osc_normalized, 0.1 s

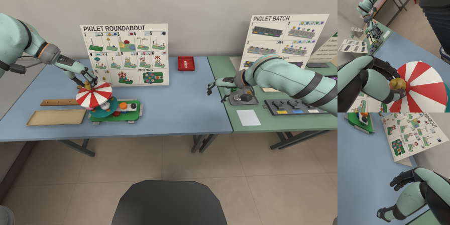R 514 -196 122, -1 0 -100, 70 71 -1, 51, tips 13 8 105, 20 71 105, 5 71 106. L 505 318 190, 0 -1 -100, -4 100 -1, 20, tips 12 -23 104, 20 -55 105, 5 -55 105. Base. Head 1 46. Camera 170 3 519, 54 1 -84, 2 -100 0

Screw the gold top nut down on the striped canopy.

[0.000, 0.000, 0.000, 0.000, 0.000, 0.000, -0.25, 0.000, 0.000, 0.000, 0.000, 0.000, 0.000, 0.000, 0.000, 0.000, 0.001, -0.003, 0.000, 0.002, 0.000, 0.290, 0.48, 0.001, 0.018, 0.000, 0.001, -0.010, 0.000, 0.000, -0.007, 0.000, 0.000, 0.000, 0.000, 0.000, 0.000]
